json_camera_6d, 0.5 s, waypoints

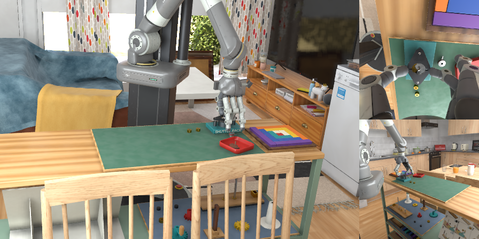R 187 -9 1755, -7 93 36, 32 36 -88, 48, tips 0 -37 160, 30 95 176, 0 34 160, -30 95 176. Base. Camera 1494, 6 -94 -35
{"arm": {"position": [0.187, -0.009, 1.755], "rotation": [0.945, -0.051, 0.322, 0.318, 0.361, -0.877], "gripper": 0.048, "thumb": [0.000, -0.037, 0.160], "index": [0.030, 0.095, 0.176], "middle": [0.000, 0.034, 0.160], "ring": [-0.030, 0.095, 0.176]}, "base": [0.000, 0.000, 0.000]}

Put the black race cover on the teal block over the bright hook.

{"arm": {"position": [0.188, -0.003, 1.757], "rotation": [0.946, -0.058, 0.319, 0.319, 0.349, -0.881], "gripper": 0.033, "thumb": [0.000, -0.020, 0.153], "index": [0.030, 0.095, 0.176], "middle": [0.000, 0.010, 0.149], "ring": [-0.030, 0.095, 0.176]}, "base": [0.000, 0.000, 0.000]}
